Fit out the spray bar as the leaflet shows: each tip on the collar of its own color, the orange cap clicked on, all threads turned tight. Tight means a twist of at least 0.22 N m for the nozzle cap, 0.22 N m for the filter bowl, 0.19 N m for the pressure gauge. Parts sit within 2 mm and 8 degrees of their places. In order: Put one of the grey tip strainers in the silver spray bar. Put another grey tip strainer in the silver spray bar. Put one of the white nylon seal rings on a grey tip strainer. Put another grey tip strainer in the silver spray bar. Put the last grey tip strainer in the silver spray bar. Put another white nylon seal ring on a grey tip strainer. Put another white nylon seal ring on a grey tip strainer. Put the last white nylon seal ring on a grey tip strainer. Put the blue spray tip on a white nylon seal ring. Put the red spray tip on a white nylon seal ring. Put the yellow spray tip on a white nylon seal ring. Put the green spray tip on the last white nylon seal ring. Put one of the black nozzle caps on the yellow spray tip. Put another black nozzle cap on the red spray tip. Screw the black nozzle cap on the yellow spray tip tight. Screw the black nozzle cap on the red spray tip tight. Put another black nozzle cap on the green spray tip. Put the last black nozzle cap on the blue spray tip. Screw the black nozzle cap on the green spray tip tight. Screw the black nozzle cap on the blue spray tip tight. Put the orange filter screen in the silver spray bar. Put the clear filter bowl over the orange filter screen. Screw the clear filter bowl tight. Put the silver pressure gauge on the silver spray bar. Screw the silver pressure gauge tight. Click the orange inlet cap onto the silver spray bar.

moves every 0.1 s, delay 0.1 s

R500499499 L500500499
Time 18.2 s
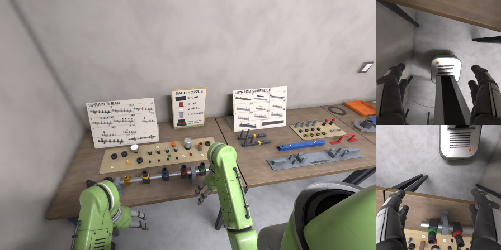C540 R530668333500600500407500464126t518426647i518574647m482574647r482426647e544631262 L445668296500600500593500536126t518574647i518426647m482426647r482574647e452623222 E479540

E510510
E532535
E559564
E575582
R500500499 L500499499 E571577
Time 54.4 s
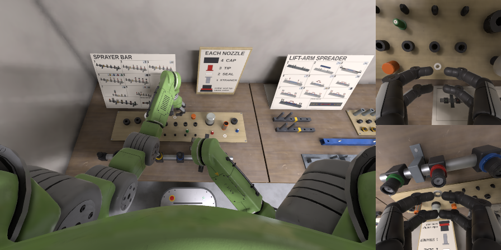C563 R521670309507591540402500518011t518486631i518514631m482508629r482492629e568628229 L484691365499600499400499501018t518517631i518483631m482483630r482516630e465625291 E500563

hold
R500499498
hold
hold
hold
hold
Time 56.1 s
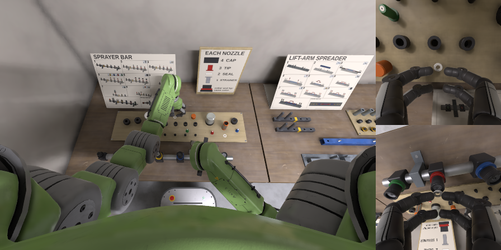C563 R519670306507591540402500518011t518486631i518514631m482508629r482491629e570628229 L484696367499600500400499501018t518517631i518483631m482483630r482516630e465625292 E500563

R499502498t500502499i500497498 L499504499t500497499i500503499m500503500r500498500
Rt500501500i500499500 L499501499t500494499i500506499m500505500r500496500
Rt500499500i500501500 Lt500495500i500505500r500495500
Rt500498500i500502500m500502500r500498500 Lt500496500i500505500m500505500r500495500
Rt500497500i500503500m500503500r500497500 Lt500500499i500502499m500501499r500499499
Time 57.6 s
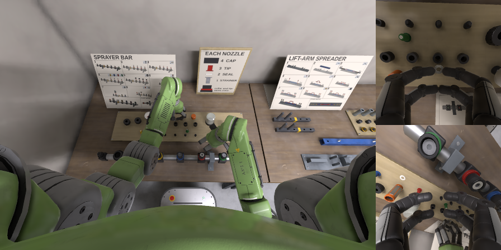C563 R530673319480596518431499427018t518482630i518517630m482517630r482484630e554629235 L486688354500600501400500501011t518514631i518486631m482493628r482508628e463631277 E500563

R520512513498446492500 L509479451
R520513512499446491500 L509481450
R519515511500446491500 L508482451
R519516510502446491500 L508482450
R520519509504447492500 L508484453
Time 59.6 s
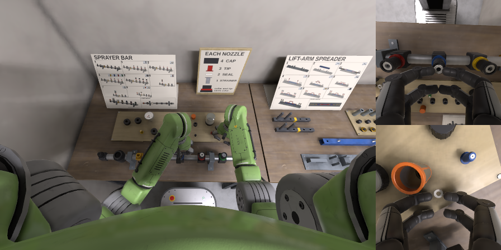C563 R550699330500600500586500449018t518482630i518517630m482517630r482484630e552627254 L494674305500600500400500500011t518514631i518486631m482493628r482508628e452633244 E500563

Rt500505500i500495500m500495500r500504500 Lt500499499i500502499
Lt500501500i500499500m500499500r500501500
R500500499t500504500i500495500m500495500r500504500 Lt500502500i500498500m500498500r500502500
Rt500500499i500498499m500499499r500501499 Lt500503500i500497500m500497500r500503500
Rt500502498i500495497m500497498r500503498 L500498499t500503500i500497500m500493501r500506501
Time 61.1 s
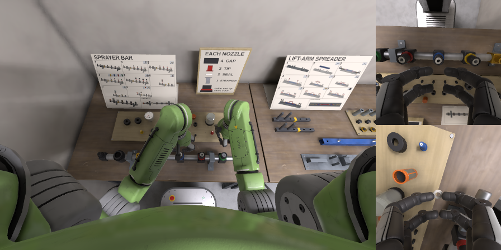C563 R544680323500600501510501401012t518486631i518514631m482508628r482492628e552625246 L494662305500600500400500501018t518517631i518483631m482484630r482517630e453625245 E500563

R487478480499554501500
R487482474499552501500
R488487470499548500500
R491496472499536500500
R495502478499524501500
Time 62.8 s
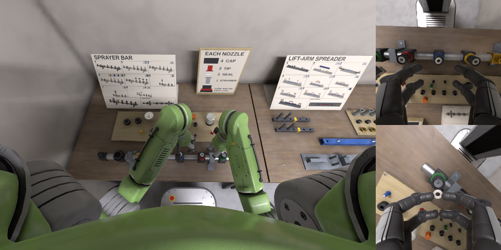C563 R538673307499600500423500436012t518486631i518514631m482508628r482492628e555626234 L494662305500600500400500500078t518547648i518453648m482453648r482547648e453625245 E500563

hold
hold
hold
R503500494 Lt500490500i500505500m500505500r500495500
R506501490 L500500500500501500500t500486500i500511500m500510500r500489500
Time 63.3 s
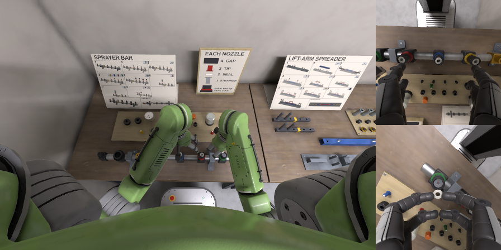C563 R538673307499600500423500436012t518486631i518514631m482508628r482492628e555626233 L494662305500600500400500500126t518574647i518426647m482427647r482573647e453625245 E500563

R506502490 Li500511500m500511500r500489500
R505503492 L500499499500500500500t500493499i500510499m500510499r500490499e499497499
R502502496 Lt500495500i500510499m500510499r500490499e499496498
R500502499t500503498i500496498 L499500499t500495500i500510499m500510499r500489499
Rt500501499i500498499 Lt500495500i500511500m500511500r500488500
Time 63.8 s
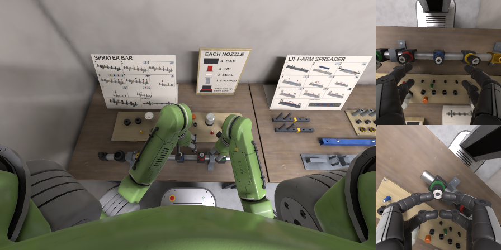C563 R540675304499600501423500436012t518486631i518514631m482508628r482492628e555626229 L494662305500600500400500501100t518558647i518442647m482442647r482558647e453625245 E500563

R500500500t500499500i500501500m500501500r500499500 Lt500494500i500512500m500512500r500487500
Rt500498500m500502500r500498500 Lt500493500i500512500m500512500r500487500
Rt500497500i500503500m500503500r500497500 Lt500492500i500512500m500512500r500488500
R500498499t500497500i500504500m500506501r500493501 Lt500492500i500512500m500512500r500488500
R500496502t500499500i500503500m500506502r500493502 Lt500492500i500512500m500512500r500488500
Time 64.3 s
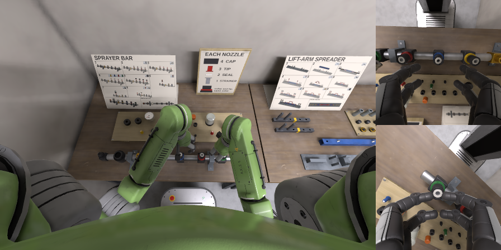C563 R540675304499600500423500436016t518483631i518515631m482511628r482490628e555626229 L494662305500600500400500501070t518547647i518460647m482461647r482538646e453625245 E500563

R501493515i500501500 Lt500492500i500512500m500512500r500488500
R502491531m500503501 L502500500t500490500i500512500m500512500r500488500
R506488544r500498501 L511500503500502500500t500488500i500512500m500512500r500489500
R511486550 L522500508501504500500t500488500i500505500m500505500r500495500
R519484550 L536502514503508500500t500488500i500505500m500505500r500495500
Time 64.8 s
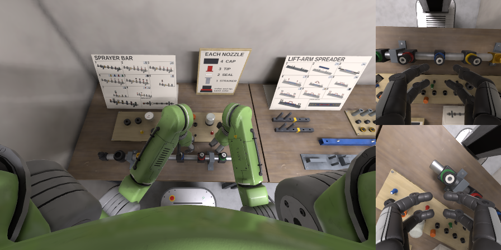C563 R542671318499600500423500436018t518483631i518517631m482516630r482484630e552625247 L497662306500600500400500503038t518532647i518478647m482478647r482521647e455625249 E500563

R527484546 L546504519504512499500t500488500i500503500m500503500
R536484538 L551505521504515498500t500498499i500507498m500507498r500493498
R544484528 L552506522505517498500t500499500i500502500m500502500r500499500
R550485515501500499500 L552507522505519498500t500499500i500501500m500501500r500499500
R554488504 L551508522506520497500t500493499i500504499m500504499r500496499
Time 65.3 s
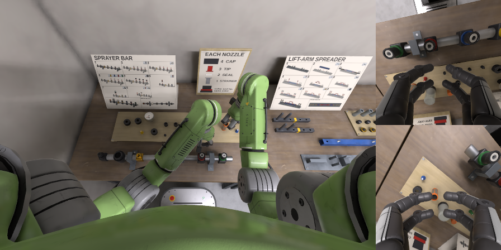C563 R557663338499600500423499436018t518483631i518517631m482517630r482483631e553620263 L519665315501600506403499524023t518522646i518483646m482484646r482516646e467627259 E500563

R554491495 L550509523506521496500t500498500i500499500m500499500r500502500
R554493489 L549510523506521496500t500499500i500501500m500501500r500499500
R553496483 L549511524506521495500i500497501m500497501r500503501
R552498480 L548513524505520495500r500502501
R547502478 L547515524505519495500
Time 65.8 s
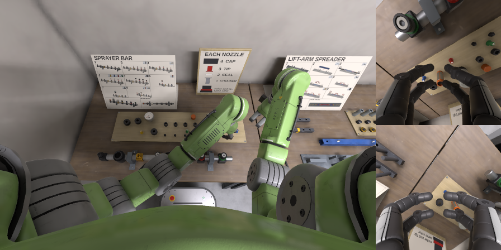C563 R589659335499600500423499436018t518483631i518517631m482517630r482483631e561616265 L549672330509599513421499561019t518519646i518483646m482483646r482516646e487625274 E500563

R540504479 L546517524504518495500
R528507483 L542520522504515495500
R517508488 L535522518503512495500
R507505493 L523522512502509496500
R501501497 L512518507502505497500
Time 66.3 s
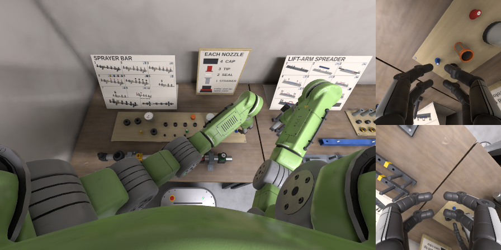C563 R606663326499600500423500436018t518483631i518517631m482517630r482483631e563617263 L571683341519597514441500580020t518519646i518482646m482482647r482518647e500615284 E500563

L503510502
L499503500501501498500
hold
hold
hold
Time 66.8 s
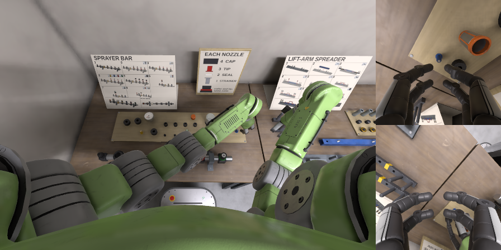C563 R606663326500600500423500436018t518483631i518517631m482517630r482483631e564617263 L573686343521597514443500582020t518519646i518482646m482482647r482518647e501615285 E500563

Rm500501501
Rt500494506i500506506m500507506r500493506 L499499499
Rt500480514i500524515m500524516r500476516
Rt500459517i500544517m500544517r500456517
Rt500453510i500549509m500549509r500451509
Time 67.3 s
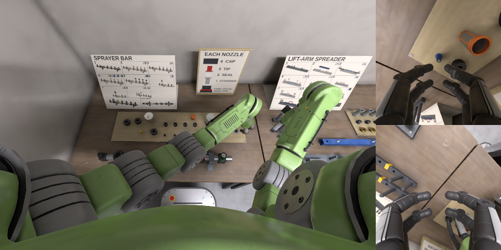C563 R606663326500600500423500436044t518470641i518530642m482531642r482469642e563617263 L573687343521597514443500582020t518519646i518482646m482482647r482518647e500615285 E500563

Rt500464502
Rt500481497i500517497m500517497
hold
Rt500498499r500498499
Rt500505500i500497500m500497500r500502500 L499500499
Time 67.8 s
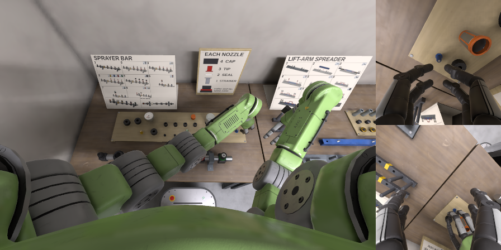C563 R606663326500600500423500436126t518426646i518573646m482573646r482427647e563617263 L573687343521597514443500582020t518519646i518482646m482482647r482518647e500615285 E500563

Rt500512500i500491500m500491500r500508500 L498507499
Rt500513500i500488500m500488500r500512500 L497514499
Rt500510500i500489500m500488500r500511500 L498515499
Rt500506500i500489500m500488500r500511500 L499512499
Rt500504500i500488500m500488500r500511500 L498509498
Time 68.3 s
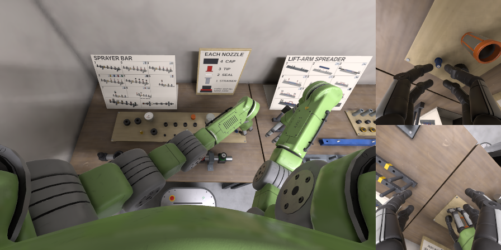C563 R606663326500600500423500436101t518441647i518559647m482558647r482441647e564617263 L573693343521597514443500582020t518519646i518482646m482482647r482518647e501615285 E500563

Rt500504500i500488500m500488500r500511500 L499504499t500498500i500502500m500503500r500497500
Rt500506500i500488500m500488500r500511500 L499502499t500496500i500505500m500505500r500495500
Rt500507500i500488500m500488500r500511500 Lt500496500r500495500
Rt500508500i500488500m500488500r500511500 Lt500496500i500505500m500505500r500495500
Rt500509500i500488500m500488500r500511500 Lt500496500i500504500
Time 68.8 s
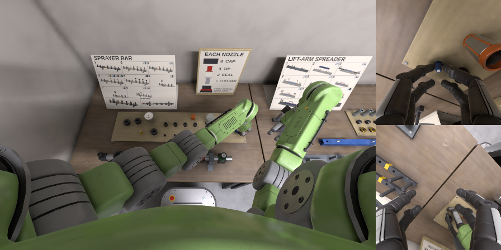C563 R606663326500600500423500436074t518450647i518541647m482540647r482457647e563617263 L573694343521597514443500582012t518514646i518487647m482487647r482513647e501615286 E500563

Rt500509500i500488500m500488500r500512500 Lt500498500i500503499m500503499r500497499
Rt500509500i500488500m500488500r500512500 L499498498t500495498i500508497m500507497r500492497
Rt500510500i500488500m500488500r500513500 L499495498t500493497i500512495m500510495r500489495
Rt500512500i500488500m500488500r500513500 L498490498m500509496
Rt500512500i500494500m500495500r500507500 L494480497500499500500t500492497i500512495m500508497r500493497
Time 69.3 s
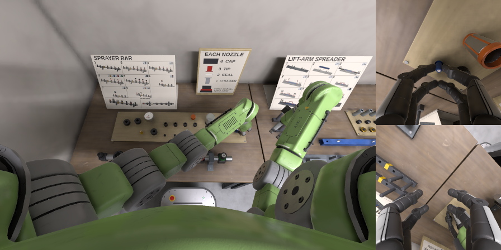C563 R606663326500600500423500436045t518464647i518525647m482524647r482473647e563617263 L573693343522597515443500582008t518512646i518489646m482493644r482506644e501615285 E500563

R497499499t500513500i500495500m500495500r500506500 L489471495500498500500
R488501500500496500500t500510500i500499500m500499500r500502500 L478466489500497500500i500512495m500508497r500492497
R477503502500491500500t500503499i500492498m500492498r500509498 L467465483500497501500t500491497i500513495
R463507503500483500500t500502500i500499500m500499500r500502500 L458469479500496501500
R451511503500476500500t500503499i500498499m500498499r500503499 L454474477500495500500
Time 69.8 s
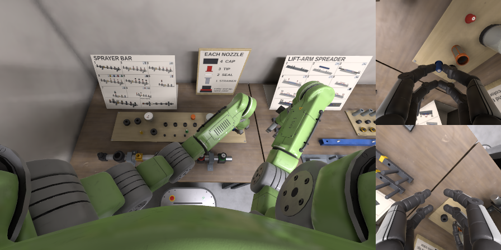C563 R597665327500600500432500427022t518478647i518516646m482516646r482484646e560618261 L560676336521596516439500579007t518512646i518489646m482494644r482506645e488625276 E500563

R446513503500469500500t500507498i500495498m500495498r500505498 L452480476499495501500
R445514504500464500500t500503500i500501500m500502500r500499500 L452483476499495501500
R446515504500461500500t500502499i500497499m500498499r500503499 L451486476499494501500
R446515504500460501500t500499501i500504501m500504501r500496501 L451489475499494501500t500492496i500512495m500507497r500493497
R446516504501459501500i500503501m500503501r500497501 L450491475499494501500
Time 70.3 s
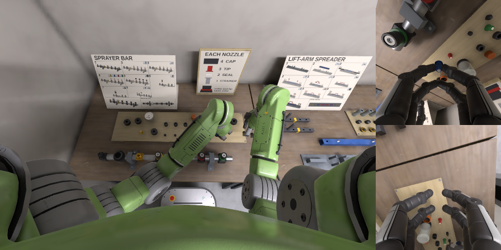C563 R572672330501600499484499401016t518483646i518515645m482515645r482485646e555621256 L537668325520596518432500574007t518512647i518489646m482494644r482506645e474631265 E500563

R446516504501459501500 L450492475499495501500
R446517504501461501500 L449494475500495501500
R447517505500464501500 L450497475500495502500
R451518506500470501500 L453500477499496502500
R458518506501476501500 L459503480499497501500
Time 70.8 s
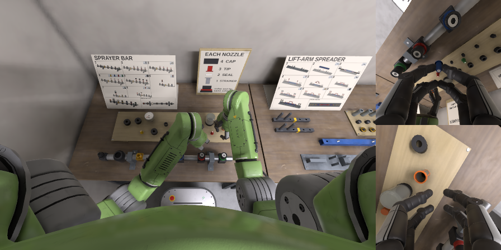C563 R541682333501600499557499418019t518482646i518518646m482518646r482482647e551623257 L509664312518596520425500567007t518512646i518489646m482494644r482506645e453634245 E500563

R471516505501484501500 L470506484
R484513505501490501500 L480508489500498501500
R494508503 L490506494
hold
R501500499500500501500
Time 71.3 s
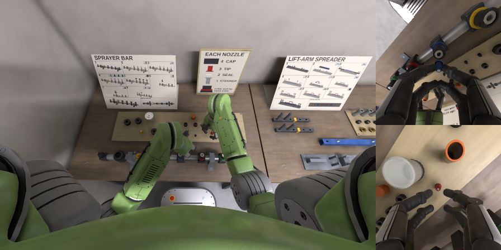C563 R532688335500600500570500428019t518482646i518518646m482518646r482482647e549625260 L500667307517596520424500565007t518512646i518489646m482494644r482506645e447634236 E500563

R501499499
L500500499
hold
Re500505500 L500500498e501506502
L502500493e498506499
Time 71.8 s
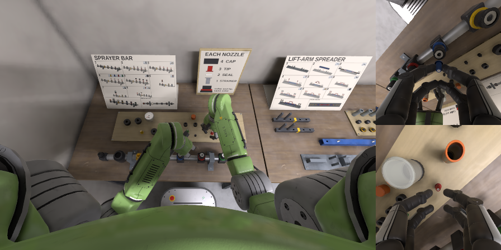C563 R532688335500600500570500429019t518482646i518518646m482518646r482482647e549625260 L500667307517597520424500565007t518512646i518489646m482494644r482506645e447634236 E500563

L503500488e495502496
L504500485
L504502485
L502504490
L501504496
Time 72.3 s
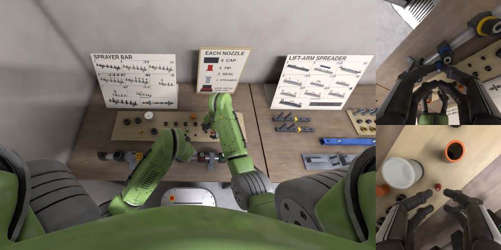C563 R532686335500600500570500429019t518482646i518518646m482518646r482482647e549625260 L501667301516597520424499565007t518512646i518489646m482494644r482506645e443634234 E500563

L500503500
L499502500
L497500500
L497499501
L497500501
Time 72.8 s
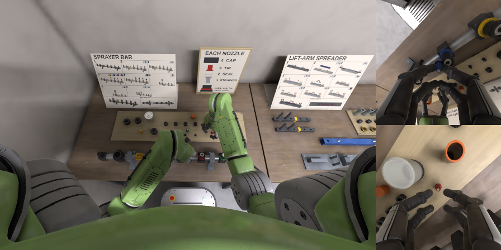C563 R532686335500600500570500429019t518482646i518518646m482518646r482482647e549625260 L500668301517597520424500565007t518512646i518489646m482494644r482506645e443634234 E500563

L497500501
L497499500
L498498500
L498497500
L499495501
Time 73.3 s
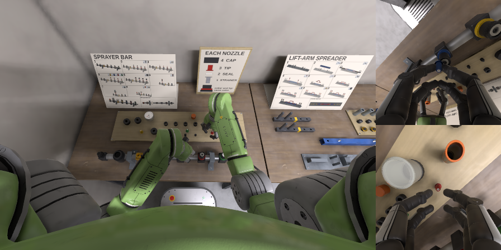C563 R532686335500600500570500429019t518482646i518518646m482518646r482482647e549625260 L499667302517597520424500565007t518512646i518489646m482494644r482506645e443634233 E500563

L500495504
L501497508
L501498510
L501499510
L501499506
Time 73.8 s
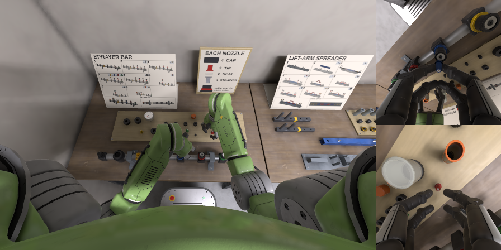C563 R532686335500600500570500429019t518482646i518518646m482518646r482482647e549625260 L499666306517597520424500565007t518512646i518489646m482494644r482506645e447634236 E500563

hold
hold
hold
hold
R499507499 L496501495
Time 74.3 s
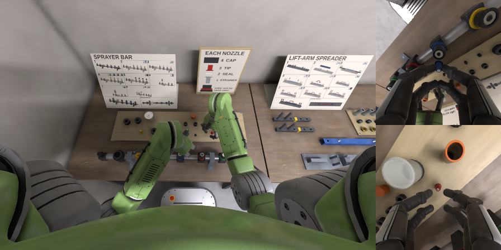C563 R532686335500600500570500429019t518482646i518518646m482518646r482482647e549625260 L499666307517597520424500565007t518512646i518489646m482494644r482506645e447634237 E500563

R499514499 L493502491
R500516499501500500500 L493503491
R500513499 L495503493
R500509499 L497503496
R500505499t500502500i500498500m500498500r500503500 L499503498t500494497i500510496m500506497r500494497
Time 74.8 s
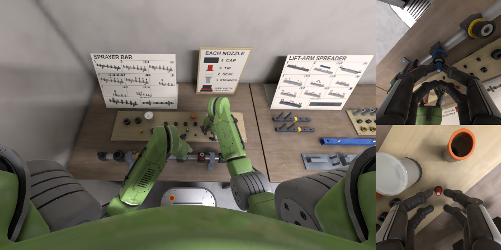C563 R532693335500600500570500429019t518482646i518518646m482518646r482482647e549627260 L497667304517597520424500565007t518512646i518489646m482494644r482506645e444633233 E500563

Rt500504500i500496500m500496500r500505500 L500503499t500498499i500503499m500502499r500498499
Rt500504500 Lt500501500i500499500m500499500r500501500
Rt500504500i500496500m500496500r500505500 L500501499t500501500m500499500r500501500
Rt500504500i500496500m500496500 L500500499t500502500i500498500m500498500r500502500
Rt500502499i500497499m500497499r500504499 L500496499t500502500i500498500m500498500r500502500
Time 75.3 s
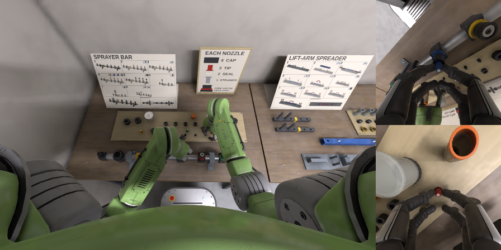C563 R532694335500600500570500429010t518487647i518514647m482513646r482488647e549627259 L497668304517597520424500565011t518514646i518487647m482492645r482507645e444634232 E500563

R500499499t500505498i500492497m500493497r500508497 L500493499t500504500i500495500m500494500r500507500
R500495499t500508496i500487494m500489495r500512494 L500489499m500493501r500508501
R500491499500501500500 L499486500t500502500m500493501r500508501
R498487497500506500500t500509497i500488495m500492497r500507497 L493484504499498500500m500495501r500505501
R496483493500512500500 L485484509498496501500m500497501r500503501
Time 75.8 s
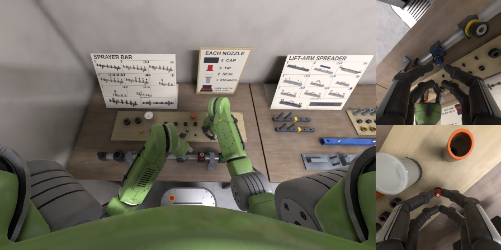C563 R532691334500600500567500426007t518488646i518512646m482507644r482495644e549626259 L495662304517597520423500564019t518518646i518482647m482484645r482516646e445632234 E500563

R492478488500521500500 L473491518497492502500m500498501
R489477483500529500500 L462500525497489503500
R487477482500535500500 L457508529496486503500
R487479482499537500500 L457512530496485504500
R486481482499538501500 L458516529495484504500
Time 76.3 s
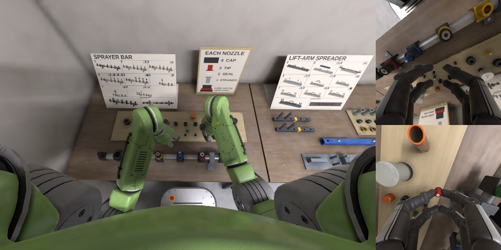C563 R526679326500600501520501402007t518488646i518512646m482507644r482495644e550625253 L476663318509598515412501547019t518518646i518482647m482482646r482517646e452631240 E500563

R486482482499537501500 L458518529495483504500
R487483481499538500500 L458520529494482503500
R487483480499537500500 L459521528494482503500
R485484478499537500500 L460522527495484502500
R484484478499535500500 L461523527496485502500
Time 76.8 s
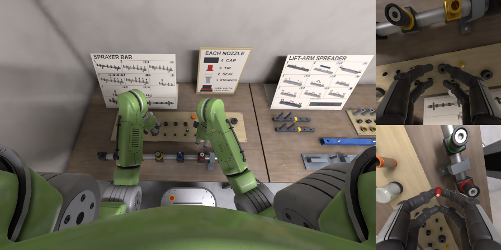C563 R519670316500600501453501412007t518488646i518512646m482507644r482495644e551625248 L454674332502600505402501518019t518518646i518482647m482482646r482517646e453632255 E500563

R485487479499529500500 L464523524496487502500
R486491482500523501500 L469523520497490502500
R490499486500516501500 L479520514499494501500
R494504490499509500500 L488516509500496501500
R498503494499504500500 L495509504
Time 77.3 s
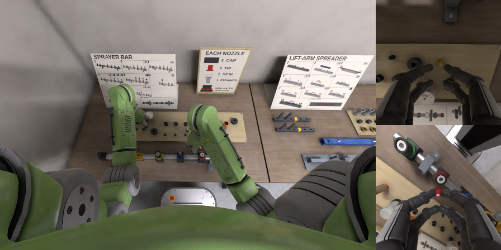C563 R513667308500600501424501436007t518488646i518512646m482507644r482495644e553627245 L440685342500600500400500502019t518518646i518482647m482482646r482517646e451633266 E500563

hold
hold
L501499499500500500500
hold
hold
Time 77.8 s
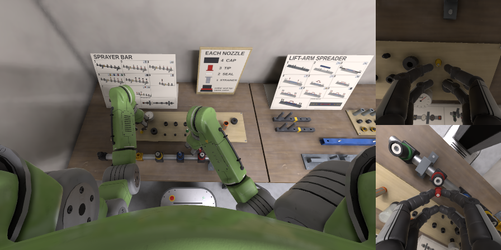C563 R513667307500600501423500436007t518488646i518512646m482507644r482495644e553627245 L439686342500600500400500501019t518518646i518482647m482482646r482517646e450634267 E500563

R504500495 L500507500
R508500490 L500514500
R508501489 L501516499
R506502492 L501514499
R503503496 L500509499
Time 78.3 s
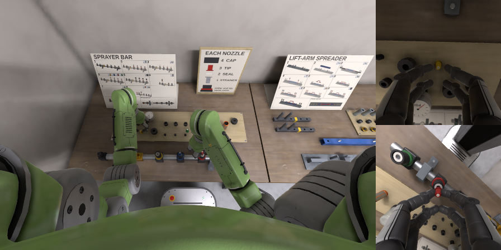C563 R516668304500600501423500436007t518488646i518512646m482507644r482495644e555627241 L439693343500600499400500501019t518518646i518482647m482482646r482517646e450635267 E500563

R501503498t500506497i500491497m500495498r500505498 L500505500t500498500i500503500m500502500r500498500
R500503499t500502499i500497499m500498499r500502499 L500502499t500496500i500505500m500504500r500496500
Rt500499500i500501500m500501500r500499500 Lt500496500m500504500r500496500
Rt500499500i500501500m500501500r500499500 Lt500496500i500505500m500505500r500495500
Rt500498500i500502500m500502500r500498500 Lt500500501i500501500m500501500r500499500
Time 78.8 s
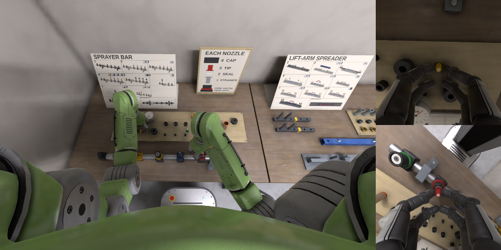C563 R516669304500600500423500436010t518487646i518514646m482508644r482493644e556628241 L439694343500600500400500501011t518514646i518487647m482486646r482513646e450635266 E500563

R501497499t500498500i500502500m500502500r500498500 Lt500497499i500506498m500505498r500495498
R501493499t500496500i500504500m500504500r500496500 L500499499t500493497i500511495m500509496r500491496
R500489499i500503500m500505501r500493501 L500496499t500491496i500513494m500512495r500488495
R499488501500501500500m500506501r500493501 L501491499
R498490509500507500500t500499500m500505502r500494502e494490509 L505484494t500491497e500500500
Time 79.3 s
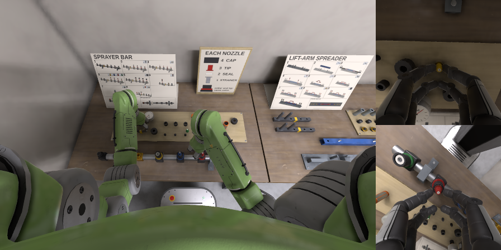C563 R516665304500600501423500437018t518483646i518517646m482513645r482487645e555626241 L439692343500600500400500501007t518513646i518489646m482494644r482506644e450635266 E500563

R495494520500516500500m500504501r500496501 L511478487
R492504531500530500500m500503501r500497501 L519474478
R490513539500541500500i500501500 L526473471
R489518541500548500500e481513536 L530473467
R489520540501551501500 L531475465e504488470
